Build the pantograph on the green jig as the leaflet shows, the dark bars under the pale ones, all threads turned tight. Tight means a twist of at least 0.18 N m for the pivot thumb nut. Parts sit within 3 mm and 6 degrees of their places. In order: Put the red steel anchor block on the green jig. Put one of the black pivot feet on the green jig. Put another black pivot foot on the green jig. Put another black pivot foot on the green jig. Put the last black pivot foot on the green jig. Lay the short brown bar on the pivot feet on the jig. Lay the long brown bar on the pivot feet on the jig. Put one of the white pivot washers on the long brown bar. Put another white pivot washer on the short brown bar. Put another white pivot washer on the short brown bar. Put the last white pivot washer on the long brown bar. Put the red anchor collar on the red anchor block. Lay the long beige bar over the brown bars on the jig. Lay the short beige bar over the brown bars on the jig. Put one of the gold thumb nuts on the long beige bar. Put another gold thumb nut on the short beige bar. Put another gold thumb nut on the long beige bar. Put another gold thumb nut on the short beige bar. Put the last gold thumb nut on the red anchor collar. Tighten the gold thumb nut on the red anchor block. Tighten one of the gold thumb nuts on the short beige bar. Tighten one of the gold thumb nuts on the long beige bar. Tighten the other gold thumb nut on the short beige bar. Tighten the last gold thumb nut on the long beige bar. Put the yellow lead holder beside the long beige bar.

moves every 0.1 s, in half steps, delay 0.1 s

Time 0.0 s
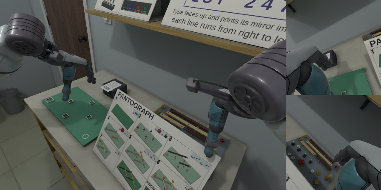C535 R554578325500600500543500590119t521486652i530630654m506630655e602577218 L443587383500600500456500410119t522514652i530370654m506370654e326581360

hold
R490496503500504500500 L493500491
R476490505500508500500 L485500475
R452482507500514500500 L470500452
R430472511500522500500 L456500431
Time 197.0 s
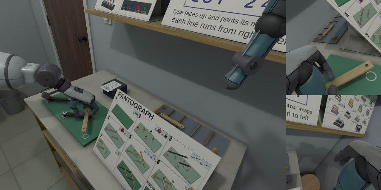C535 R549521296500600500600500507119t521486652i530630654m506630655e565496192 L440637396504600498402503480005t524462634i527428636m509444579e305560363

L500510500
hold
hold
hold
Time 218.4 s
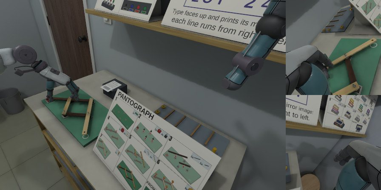C535 R549521296500600500600500507119t521486652i530630654m506630655e565496192 L406625415499600498402499482102t525506654i530374655m508393654e293568343

Li503497499m501485499
hold
hold
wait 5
L516502500t500494502i500499500m500502501
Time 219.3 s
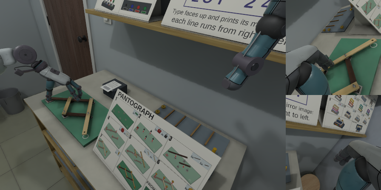C535 R549521296500600500600500507119t521486652i530630654m506630655e565496192 L406625414499600498402499482119t522514652i533373655m509370654e293568343

L539504501t500490501i500503500m500505500
L570506502t500488501i500507500m500508500e529492553
L593508503t500489500i500509500m500510500e540492569
L612510503t500490500i500509500m500510500e552480584
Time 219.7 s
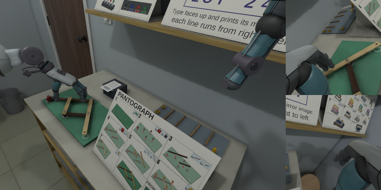C535 R549521296500600500600500507119t521486652i530630654m506630655e565496192 L416626415499600497402499482103t522502653i533379655m509376654e296566349

L622512505501500498500t500490500i500510500m500511500e565470594
L626512504t500489500i500510500m500511500e573468596
L627508506t500489500i500510500m500511500e581466594
L625508508t500489500i500510500m500510500e591468592
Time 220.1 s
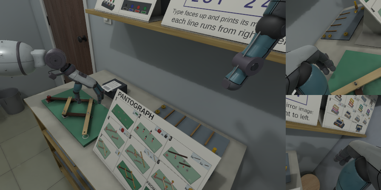C535 R549521296500600499600500507119t521486652i530630654m506630655e565496192 L441628415500600497402499482077t522489653i533392655m509391654e310561368

L625508510t500491500i500510500m500510500
L625510510504500499500t500492500i501511500m500511500
L625510510t500492500i501511500m500511500
L626508512t500491500i500506500m500511500
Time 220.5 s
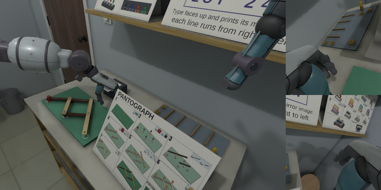C535 R549521296500600499600500507119t521486652i530630654m506630655e565496192 L466630417499600498402499482052t522477653i534406655m509405655e330553387

L626504512t500498500i500506500m500505500
L625506510t500497500i500504500m500504500e619468555
L625506510503500497500t500499499i500503499e621466546
L625506508t500491498i499505499m500505499
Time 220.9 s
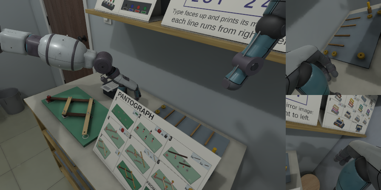C535 R549521296500600499600500507119t521486652i530630654m506630655e565496192 L492632420499600498402499482038t522472653i534413655m509413655e355547400

L624506504t500499500i500501500m500501500
L619508501t500497500i500502500m500502500
L609506500t500503501i500498500m500499500e610490516
L581506496m500499500e580492508
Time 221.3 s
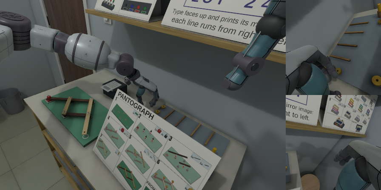C535 R549521296500600499600500507119t521486652i530630654m506630655e565496192 L517633420499600499402499483031t522468653i534416654m509416654e381543407

L554502496e554496504
L526500498e523498501
hold
hold
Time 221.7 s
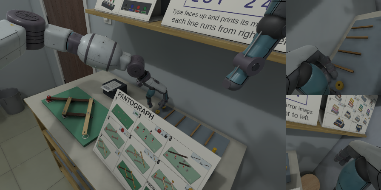C535 R549521296500600500600500507119t521486652i530630654m506630655e565496192 L527633420500600499402500482035t522470653i533414654m509414654e394541408

hold
L511512502502494500500
L519524504502488500500
L521534501500488500500
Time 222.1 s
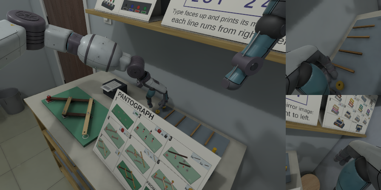C535 R549521296500600500600500507119t521486652i530630654m506630655e565496192 L528635420500600500402500480035t522470653i533414654m509414654e394541408

L515536503500490500500
L507536503
L502530501
L502520500
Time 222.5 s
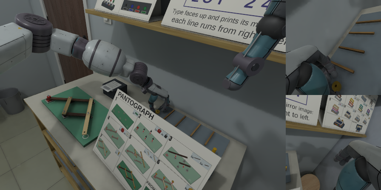C535 R549521296500600499600500507119t521486652i530630654m506630655e565496192 L531641420500600500403500474035t522470653i533414654m509414654e399544408

L500514500e508500500
L500506500
hold
hold
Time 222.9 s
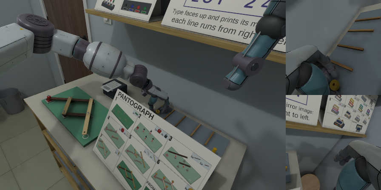C535 R549521296500600500600500507119t521486652i530630654m506630655e565496192 L531644420500600500403500474035t522470653i533414654m509414654e400545408

hold
Lt500496500i500502500m500503500
Lt500495500i500504500m500505500
Lt500495500
Lt500496500i500504500m500505500
Lt500496500i500504500m500505500
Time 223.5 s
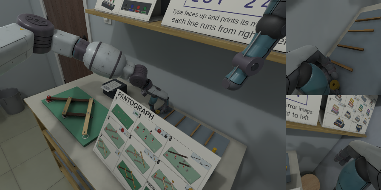C535 R549521296500600500600500507119t521486652i530630654m506630655e565496192 L531644420500600500403500474026t522465653i533418654m509419654e400545408

Lt499496500i500504500m500505500
Lt499496500i500504500m500502500
Lt500501500i500504500m500499500
Lt500498499i500499500m500501499
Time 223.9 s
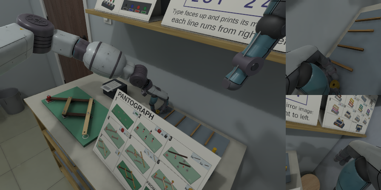C535 R549521296500600500600500507119t521486652i530630654m506630655e565496192 L531644420500600500403500474019t521462654i534422655m509422655e400545408

L500502500t500494498i500501499m500504498
Lt501491498i500502499m500505499
hold
Lm500504499
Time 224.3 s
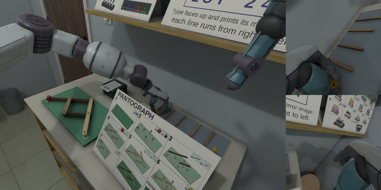C535 R549521296500600500600500507119t521486652i530630654m506630655e565496192 L531645420500600500403500474018t522461653i534422654m509423655e400545408

Li499503499
hold
Lt500492498
hold
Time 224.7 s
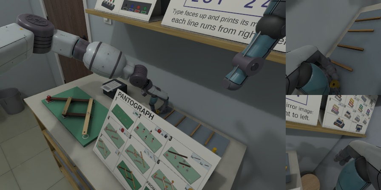C535 R549521296500600500600500507119t521486652i530630654m506630655e565496192 L531645420500600500403500474017t522461653i533422654m509423655e400545408

L500490500500498500500m500505498
L498472500
L485452506500492500500t500491498i500504499
L460434511500480500500
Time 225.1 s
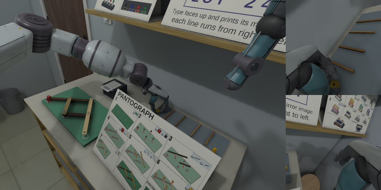C535 R549521296500600499600500507119t521486652i530630654m506630655e565496192 L530641420500600500404500473017t522461653i533422654m509423654e399544408

L428428519500466500500e417476495
L403434524500456500500t500490497i499504499
L387444524500448500500
L379454520500442502500
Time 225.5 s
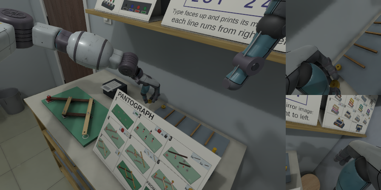C535 R549521296500600500600500507119t521486652i530630654m506630655e565496192 L515627424501600500414501449017t522460653i534422654m509423655e384540407

L376462512500438502500
L374470504500438502500
L370480499500436502500
L370490497500436502500
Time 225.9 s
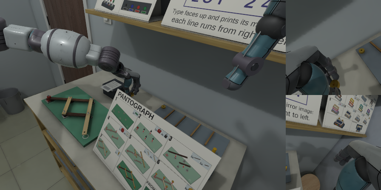C535 R549521296500600500600500507119t521486652i530630654m506630655e565496192 L489620427502600500443501418017t522460653i534422654m509423655e361544402

L370502497499438504500
L370512499499438504500
L369520503499440504500
L370528507501442504500
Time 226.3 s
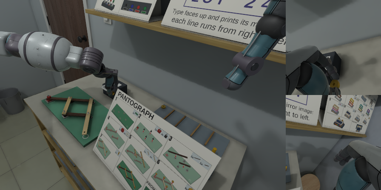C535 R549521296500600500600500507119t521486652i530630654m506630655e565496192 L462621426502600500484501401017t522460653i534422654m509423655e344549395

L376534514501444504500e444520464
L386538520499448504500e453524466
L406534520499458502500e463520474
L434526517499470502500
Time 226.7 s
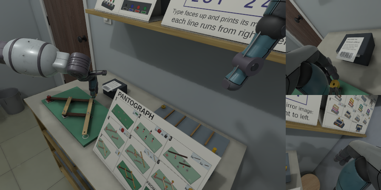C535 R549521296500600500600500507119t521486652i530630654m506630655e565496192 L440626429501600501518501402017t522460653i534422654m509423655e331553388

L460518511499482504500
L483508506
L496502501
hold
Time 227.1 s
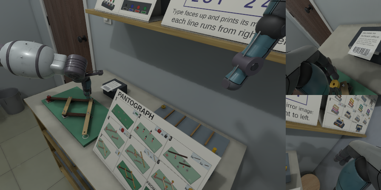C535 R549521296500600500600500507119t521486652i530630654m506630655e565496192 L431630432500600500533500406017t522460653i534422654m509423655e327555385

hold
L507502503
L513504505
L518508508502500501500
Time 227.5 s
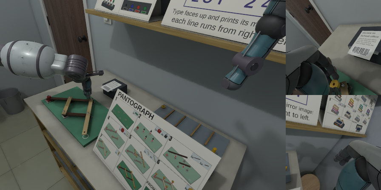C535 R549521296500600500600500507119t521486652i530630654m506630655e565496192 L431630432500600500533500405017t522460653i534422654m509423655e328554385

L516510509
L509510504
L502508501
L500508500
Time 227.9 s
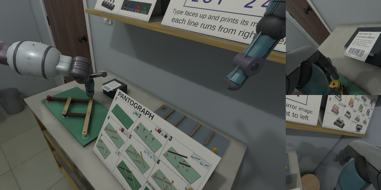C535 R549521296500600499600500507119t521486652i530630654m506630655e565496192 L434632433499600501533501406017t522460653i534422654m509423655e332553388

L500508500
L500506500
hold
hold
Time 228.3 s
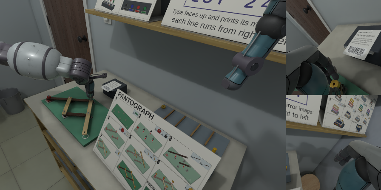C535 R549521296500600500600500507119t521486652i530630654m506630655e565496192 L434634433499600501533502406017t522460653i534422654m509423655e332553388

hold
L500502500t500489497i499505498m499507497
L500506500t500488497i499506498
L500508500
L500506500500508500500
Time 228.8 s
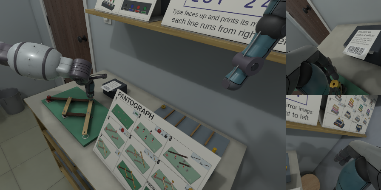C535 R549521296500600500600500507119t521486652i530630654m506630655e565496192 L434634433499600501533502406016t522460653i534423654m509424654e332553388

L500502500498542500500
L498502499498580500500e416526437
L494502499500598498500
L492502500501598496500e417528423
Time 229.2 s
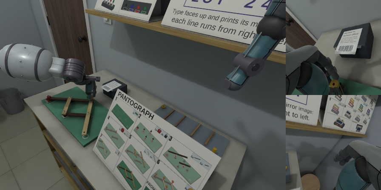C535 R549521296500600500600500507119t521486652i530630654m506630655e565496192 L434635433498600501496501400016t522460653i534423654m509424654e325555383

L494502501501588496500e436520437
L497502503500578498500
L497502503500574498500
L497502503499570496500e484490483
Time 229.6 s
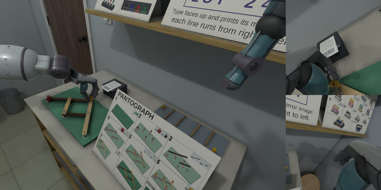C535 R549521296500600500600500507119t521486652i530630654m506630655e565496192 L434635433499600502440501420016t522460653i534423654m509424654e312558371

L497502503497564497500
Re500500500 L497502503498560499500e503476505
L499502502500560498500
L499502502500560498500
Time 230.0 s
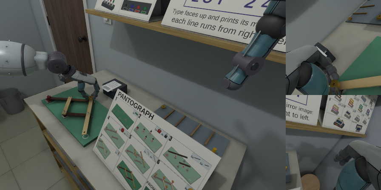C535 R549521296500600500600500507119t521486652i530630654m506630655e565496192 L433635434501600502413501450016t522460653i534423654m509424654e311555370

L499502504498560500500
L501502504498562500500
L501502504498568500500e536510533
L500502502498574500500
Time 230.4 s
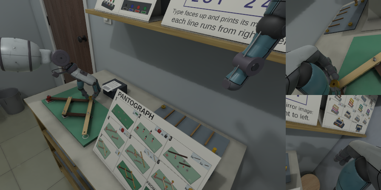C535 R549521296500600500600500507119t521486652i530630654m506630655e565496192 L433635434502600502400502497016t522460653i534423654m509424654e315554374

L501502504498582500500
L503502503496592501500
L503502503497602503500
L505502503499608502500
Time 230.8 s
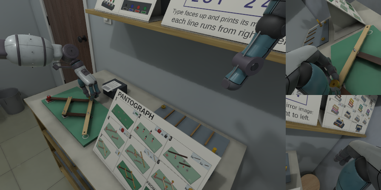C535 R549521296500600500600500507119t521486652i530630654m506630655e565496192 L433635435503600501416502554016t522460653i534423654m509424654e325554383

L505502503499608502500
L504502501499608504500
L504502501499602504500t499488496m500506498e600480551
L502500501499566504500
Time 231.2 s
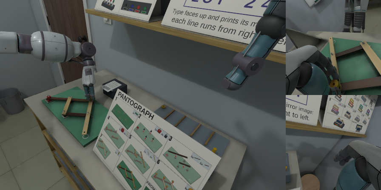C535 R549521296500600499600500507119t521486652i530630654m506630655e565496192 L434635435503600500477501597016t522460653i534423654m509424654e345550396

L503498503499526504500
L498502500
hold
hold
